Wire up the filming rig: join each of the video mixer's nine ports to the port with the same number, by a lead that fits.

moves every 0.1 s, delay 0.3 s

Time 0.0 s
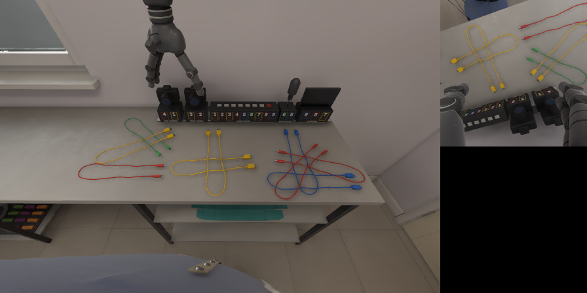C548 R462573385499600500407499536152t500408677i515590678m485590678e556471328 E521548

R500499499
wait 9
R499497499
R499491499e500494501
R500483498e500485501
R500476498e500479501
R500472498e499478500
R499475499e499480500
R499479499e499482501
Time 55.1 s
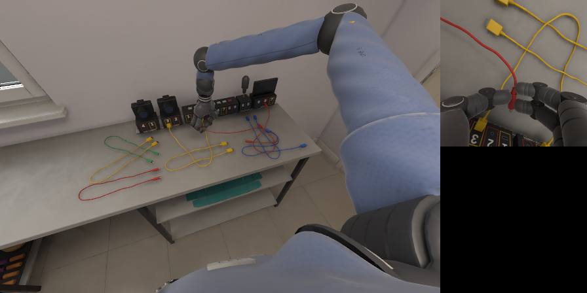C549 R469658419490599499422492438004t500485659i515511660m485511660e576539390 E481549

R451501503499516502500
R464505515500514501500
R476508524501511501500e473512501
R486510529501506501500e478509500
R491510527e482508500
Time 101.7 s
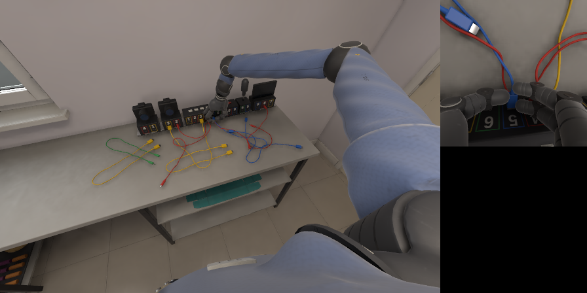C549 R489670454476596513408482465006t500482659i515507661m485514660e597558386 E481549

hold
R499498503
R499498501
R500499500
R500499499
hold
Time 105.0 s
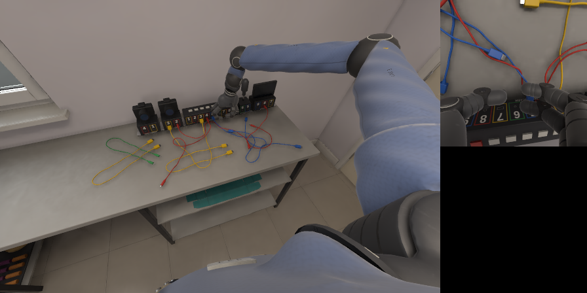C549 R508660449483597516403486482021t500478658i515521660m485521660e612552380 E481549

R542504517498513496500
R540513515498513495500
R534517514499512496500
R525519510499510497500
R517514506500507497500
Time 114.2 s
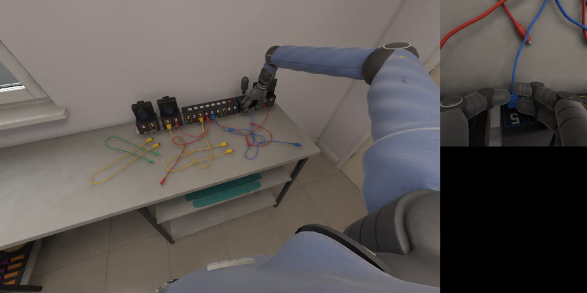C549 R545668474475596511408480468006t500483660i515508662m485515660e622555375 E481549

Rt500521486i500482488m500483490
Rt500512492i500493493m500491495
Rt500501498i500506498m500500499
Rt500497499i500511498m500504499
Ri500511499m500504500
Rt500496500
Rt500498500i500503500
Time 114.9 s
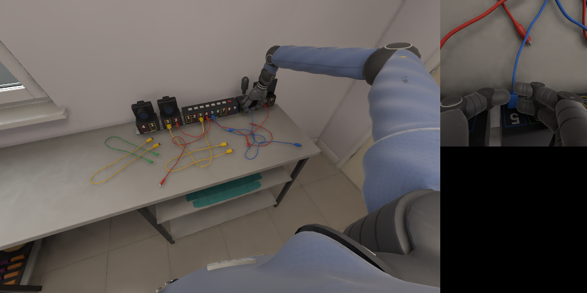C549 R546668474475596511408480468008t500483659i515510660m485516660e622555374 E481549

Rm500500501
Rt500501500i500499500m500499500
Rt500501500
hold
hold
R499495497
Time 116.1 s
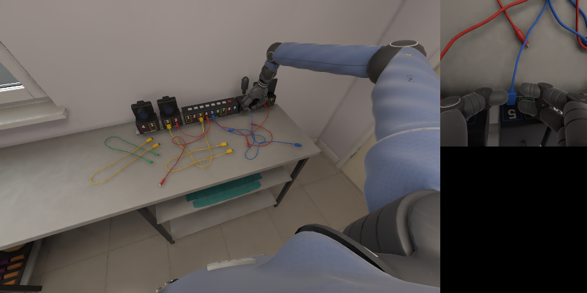C549 R547662470476597509410482460016t500480658i515519660m485518660e624552373 E481549

R480496458499461490500e482484510
R472504460501460491500e475489513
R472511463502462491500e477493512
R476514468502466492500e479497511
R480515473502471494500e482498509
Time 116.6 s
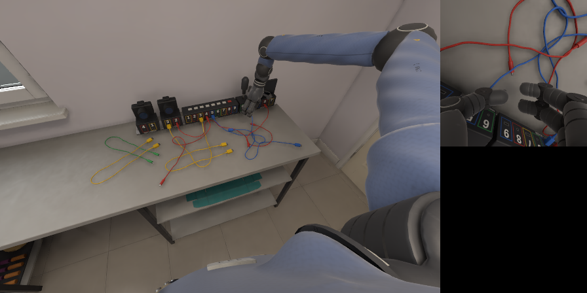C549 R540659450490599498452493413016t500480658i515519660m485518660e620543375 E481549

R487511482502481497500e490501505
R494505491501491499500
R499499497
hold
hold
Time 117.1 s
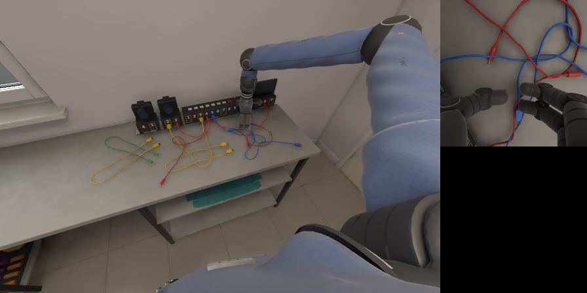C549 R532666439500600500493500400016t500480658i515519660m485518660e614541378 E481549

R499509496
R499519494
R500521495
R500518497
R499513497
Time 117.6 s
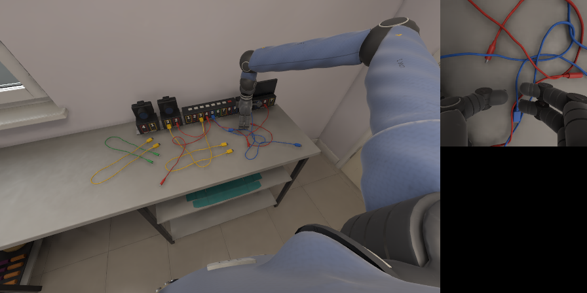C549 R532670438500600499493499400016t500480658i515519660m485518660e614544379 E481549

R499509497
R499504498
hold
R500499500501500499500m500501500
hold
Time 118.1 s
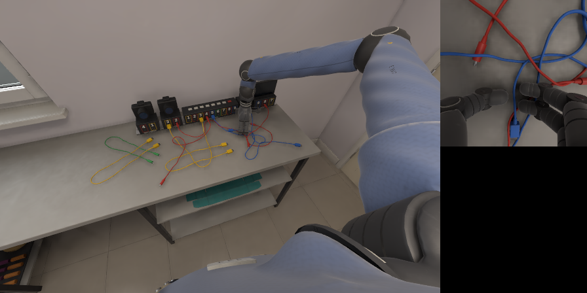C549 R532677437500600499493499400016t500480658i515519660m485518660e613548379 E481549

hold
R499499499500500500500t500504500i500496500m500497501
Rt500505500m500496501
Ri500495500
R500499499t500504500i500495500m500495500
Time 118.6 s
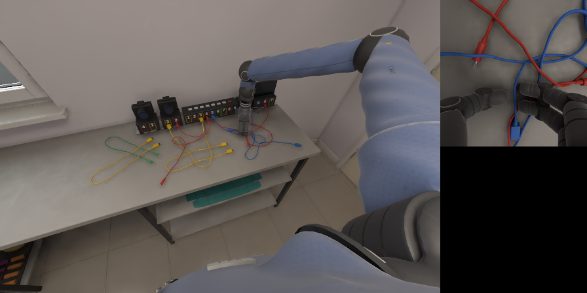C549 R532677438500600500493500400015t500481658i515518660m485519659e613548379 E481549

Rt500503500i500495500m500495500
Rt500503500i500495500m500495500
Rt500503500i500495500m500495500
Rt500504500i500495500m500495500
Rt500504500i500495500
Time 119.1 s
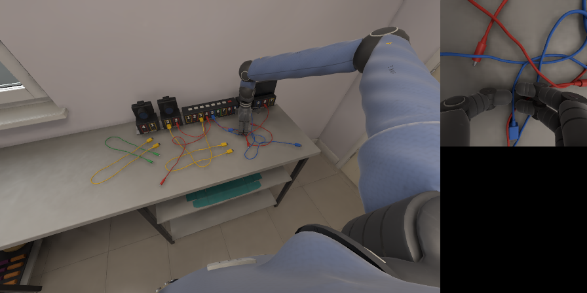C549 R532677437500600500493500400002t500487658i515511660m485513660e613548379 E481549

Rt500504500i500495500m500495500
Rt500505499i500495499
Rt500501499i500498499m500499500
Rt500502498i500497498m500499499
R499496500
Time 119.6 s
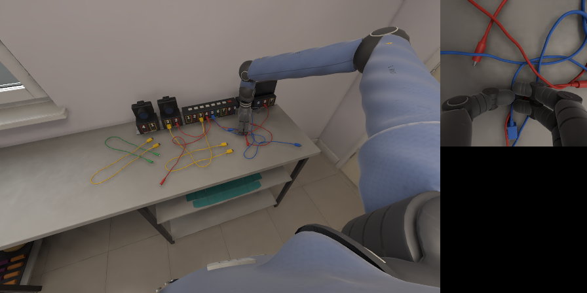C549 R532677437500600500493500400000t500490660i515507662m485509660e613548379 E481549

R499492499
R499487499
R500485498
R500484498
R500484499e499493500
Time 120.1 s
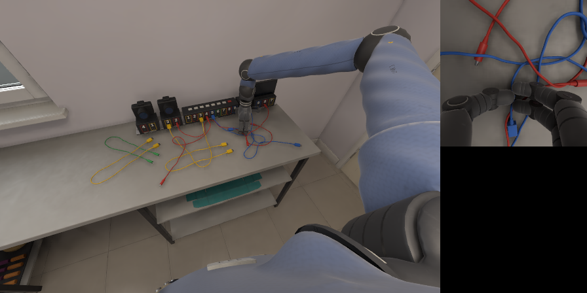C549 R532674437500600500493500400000t500490659i515506661m485509660e613546379 E481549

R499486500e499492500
R499489499
R500494498
hold
R499498499
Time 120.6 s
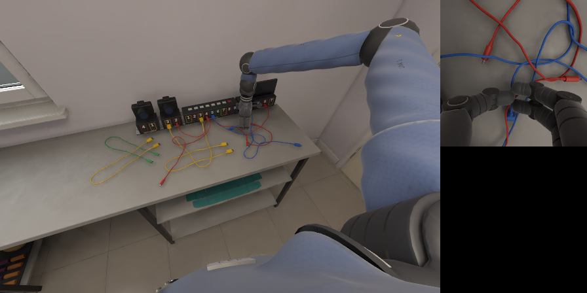C549 R532668437500600500493500400000t500490659i515506661m485509660e614542378 E481549

R499498499
hold
R500497499500500501500
R500494499501501508500
R501490499502502515500
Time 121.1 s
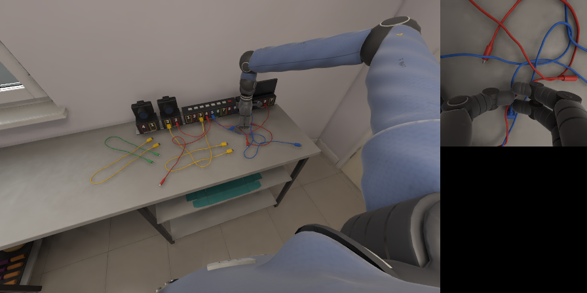C549 R532667437500600500493500400000t500490659i515506661m485509660e614542378 E481549

R502489499502502519500
R501488499502503520500
R500489499502503520500
R500490500502505518500
R500493502502516512500
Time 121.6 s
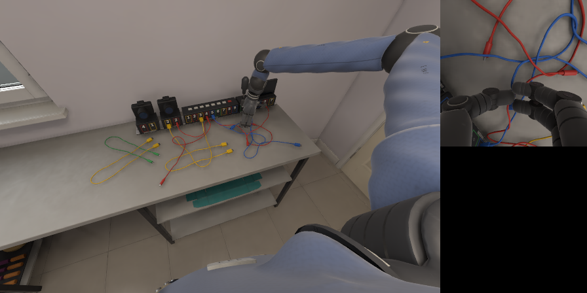C549 R532663438476597503490500401000t500490659i515506661m485509660e632546368 E481549

R500498503502529506500
R500500504501536502500e512507491
R501500505501537500500e503504498
R500500505501537500500e498504502
R500501504501535500500e494503506
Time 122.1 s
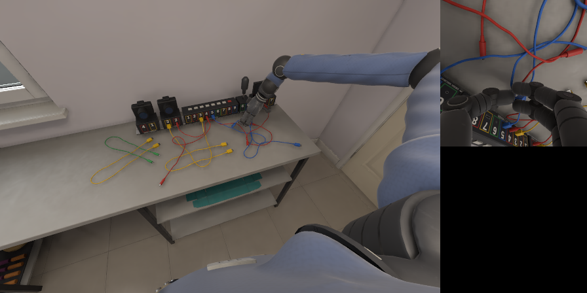C549 R532661440464591518454500411000t500490659i515506661m485509660e644552358 E481549

R500501502501522500500e494502505
hold
Rm500499500
hold
hold
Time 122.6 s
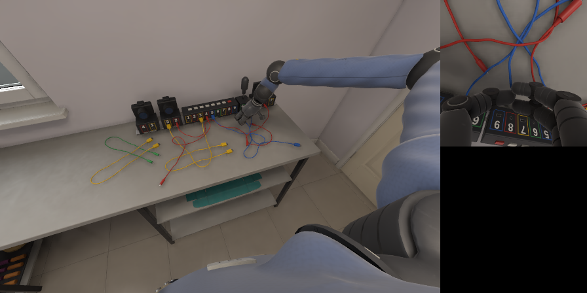C549 R533662443476591533419500442000t500490659i515506661m485508659e643552360 E481549

hold
hold
hold
hold
hold
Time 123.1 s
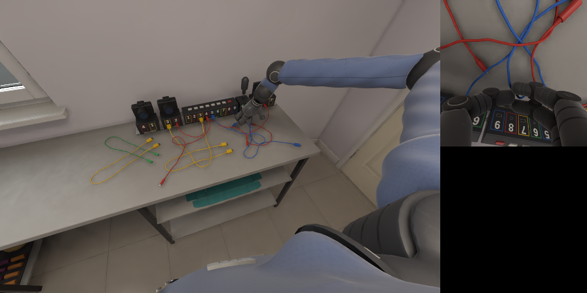C549 R533662443476591533419500441000t500490659i515506661m485508659e643552360 E481549

R500498499
R504497503
R507496507
R509498507498499498500
R508502503496497497500
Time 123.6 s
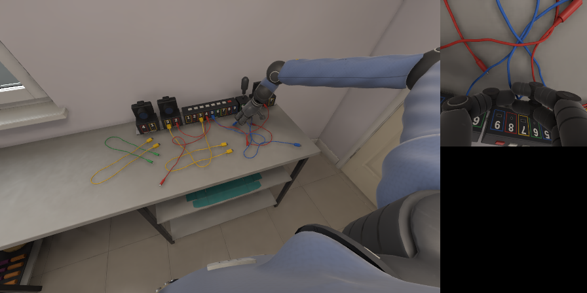C549 R535662444476591534419500441000t500490659i515506661m485508659e643552360 E481549

R505506498493494495500
R503509494491492493500
R500510492491491491500
R499510491490491490500
R499510491490491490500
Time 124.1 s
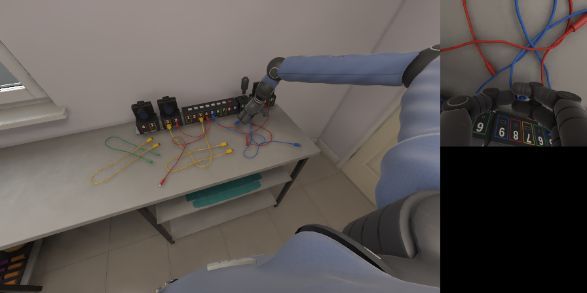C549 R538665445480595523424500435000t500490659i515506661m485508659e638552363 E481549

R499511492491491490500
R499511492492491490500
R499510492492492490500
R499505494495495493500
hold
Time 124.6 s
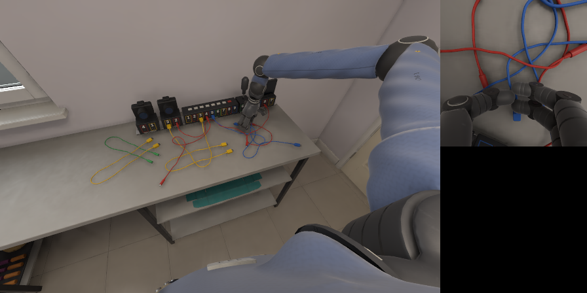C549 R538672440494600505436500423000t500490659i515506661m485507659e624550373 E481549

hold
hold
R499499499
Rt500498499i500502499m500504500
Rt500492500i500510500m500510501
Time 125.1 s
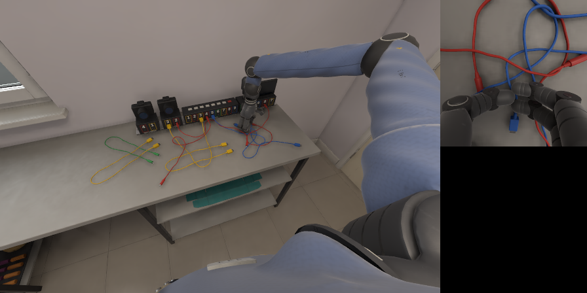C549 R539674439500600500440500420000t500490659i515506661m485507659e618550376 E481549

Rt500487500i500515500m500513501
Ri500514500m500511500
Rm500506500
Rm500503500
Rt500499500
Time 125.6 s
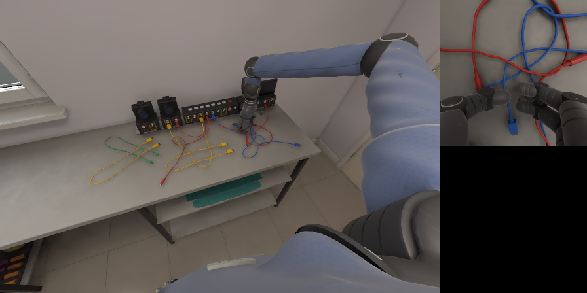C549 R538674439500600500440500420016t500480659i515518660m485519660e618550376 E481549

hold
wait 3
R499497499
R493491503501501502500
R485486508502502505500
R474488514504504508500e499501501
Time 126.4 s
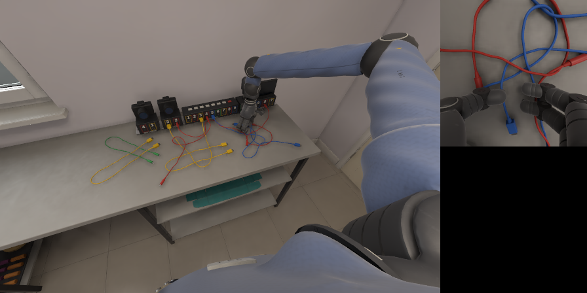C549 R538674439500600500440500420022t500477659i515522660m485521660e618550376 E481549

R468493518505505510500e498504502
R477496513503503508500e499507501
R491498504
R499498500501500501500
hold
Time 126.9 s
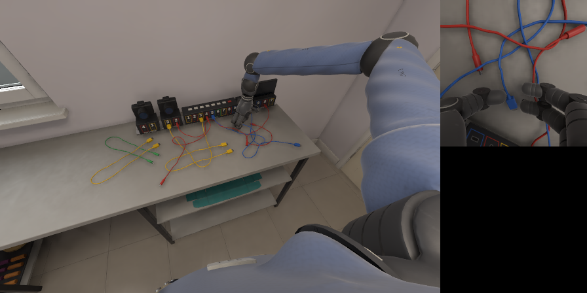C549 R527669446489599506435497424022t500477659i515522660m485521660e617550377 E481549

R500498499500499500500
R499500501499492498500
R499502504498485496500
R499504506498482496500
R498504505498482496500
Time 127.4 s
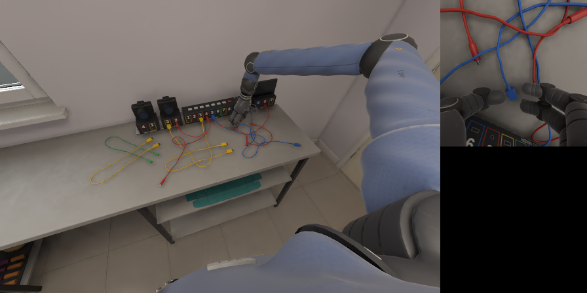C549 R526669447487599505437496423022t500477659i515522660m485521660e617550377 E481549

R500505502498483495500
R499506500499484495500
R499509499499490497500e484501507
R499511498
R500506498
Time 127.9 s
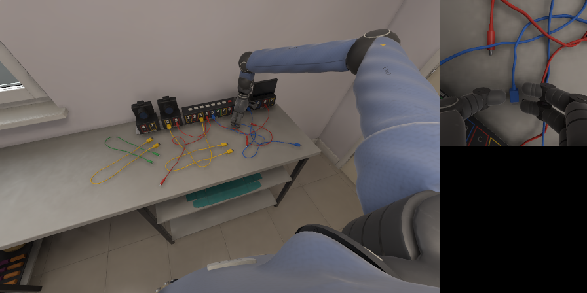C549 R526673449494600499464497407022t500477659i515522660m485522660e606549382 E481549

R500501498501500500500
R500499499
hold
hold
hold
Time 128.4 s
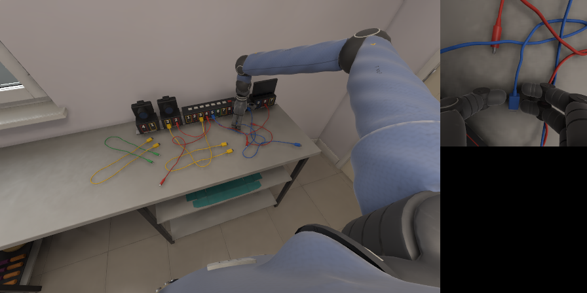C549 R526676449496600498470497405022t500477659i515522660m485522660e605549383 E481549

Rt500506500i500495500m500495500
hold
Ri500495500m500495500
Rt500499500i500495500m500499500
Ri500495500
Ri500495500
